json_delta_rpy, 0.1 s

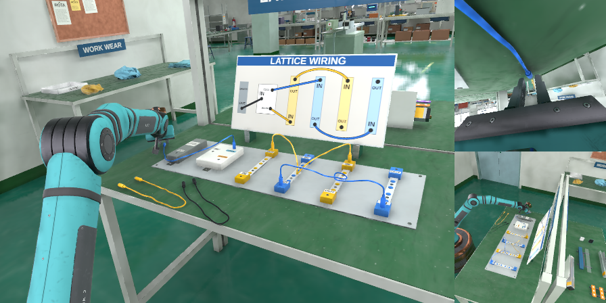R 1097 373 21, 69 36 -63, -47 88 -1, 20. Camera -28 -393 503, 85 36 -39, 35 -93 -9

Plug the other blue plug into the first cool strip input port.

{"arm": {"position": {"x": 0.0, "y": 0.3, "z": -1.6}}}
